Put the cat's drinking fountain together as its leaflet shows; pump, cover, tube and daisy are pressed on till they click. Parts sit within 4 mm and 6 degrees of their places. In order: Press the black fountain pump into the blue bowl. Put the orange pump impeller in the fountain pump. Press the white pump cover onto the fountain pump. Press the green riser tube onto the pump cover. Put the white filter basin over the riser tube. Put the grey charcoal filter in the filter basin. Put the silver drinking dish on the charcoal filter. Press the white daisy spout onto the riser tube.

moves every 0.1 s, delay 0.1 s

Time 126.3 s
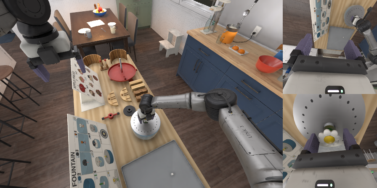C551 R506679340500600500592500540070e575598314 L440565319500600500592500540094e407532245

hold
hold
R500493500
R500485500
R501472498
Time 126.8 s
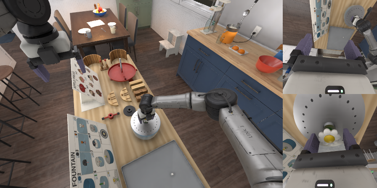C551 R506678340500600500592500540070e575597314 L440565319500600500592500540094e407532245

R503463493
R509462483
R513467474500500500500
R514476473e521482498
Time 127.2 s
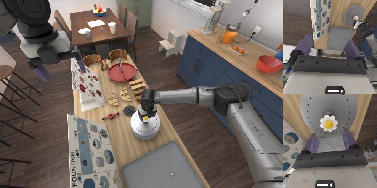C551 R507663336500600500592500540070e582590315 L439565319500600500592500540094e407532245

R512483477e518488497
R508490483e513495497
R505495489e508498498
R503497494e504498499
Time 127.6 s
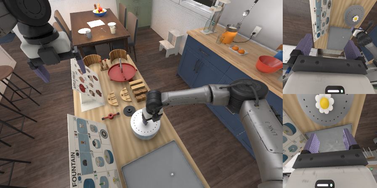C551 R513655326500600500592500540070e590585314 L440565319500600500592500540094e407532245

R501498497e502497500
hold
hold
hold
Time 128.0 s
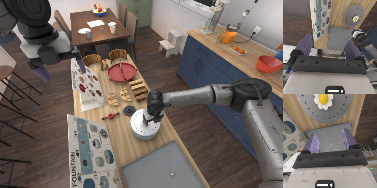C551 R513654324500600500592500539070e591584314 L439565319500600500592500540094e407532245

hold
hold
hold
hold
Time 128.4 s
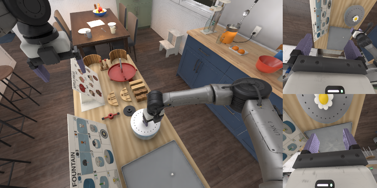C551 R513654324500600500592500540070e591584314 L440565319500600500592500540094e407532245

hold
hold
hold
hold
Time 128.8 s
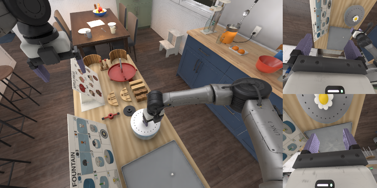C551 R513654324500600500592500540070e591584314 L440565319500600500592500540094e407532245

done
